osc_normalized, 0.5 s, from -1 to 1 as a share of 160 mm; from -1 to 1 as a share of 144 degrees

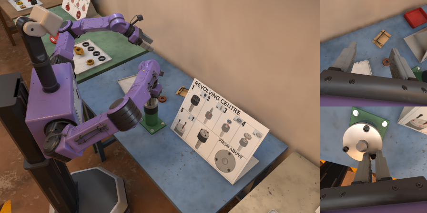R 455 -2 978, 0 0 -100, 81 -59 0, 13. L 529 314 1101, 75 -15 -65, -19 -98 0, 68. Base. Camera 282 -899 1883, 17 68 -71, 97 -25 -1

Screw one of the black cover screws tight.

[0.017, 0.001, 0.000, 0.001, -0.001, 0.444, 0.71, 0.000, 0.000, 0.000, 0.000, 0.000, 0.000, -0.44, 0.000, 0.000, 0.000]
